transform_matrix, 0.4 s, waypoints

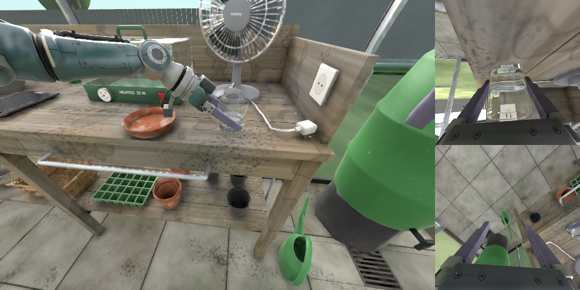R 348 5 190, 0 0 -100, 0 100 0, 80. L 415 334 36, 68 -33 -65, 44 90 0, 74. Camera 153 67 243, 48 61 -63, 79 -62 0
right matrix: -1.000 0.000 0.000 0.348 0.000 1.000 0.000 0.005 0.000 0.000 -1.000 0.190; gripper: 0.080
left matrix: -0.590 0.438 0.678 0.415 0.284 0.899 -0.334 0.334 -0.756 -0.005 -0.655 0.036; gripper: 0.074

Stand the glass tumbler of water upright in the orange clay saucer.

right matrix: -1.000 0.000 0.000 0.349 0.000 1.000 0.000 0.005 0.000 0.000 -1.000 0.191
left matrix: -0.611 0.388 0.690 0.400 0.256 0.922 -0.292 0.351 -0.749 -0.002 -0.662 0.082; gripper: 0.065
